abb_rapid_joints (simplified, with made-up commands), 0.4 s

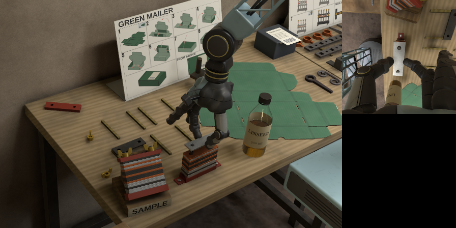R joints -22 16 14 133 7 31 29, 415 288 128, -6 11 -99, 100 1 -6, 23, tips 0 -26 175, 30 108 171, 0 21 177, -30 96 176. Torso joints 512. Base. Camera -395 1070 1030, 62 -51 -60, -58 -81 8
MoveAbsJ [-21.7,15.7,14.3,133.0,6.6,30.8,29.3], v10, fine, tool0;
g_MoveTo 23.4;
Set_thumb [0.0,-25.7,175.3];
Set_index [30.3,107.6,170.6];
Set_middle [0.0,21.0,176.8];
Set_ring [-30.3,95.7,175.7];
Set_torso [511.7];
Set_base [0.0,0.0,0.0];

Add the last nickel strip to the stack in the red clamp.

MoveAbsJ [-22.1,18.5,14.0,133.8,6.1,27.4,29.4], v80, fine, tool0;
g_MoveTo 8.9;
Set_thumb [0.0,-21.7,174.3];
Set_index [30.3,107.8,170.6];
Set_middle [0.0,15.0,174.8];
Set_ring [-30.3,96.0,175.5];
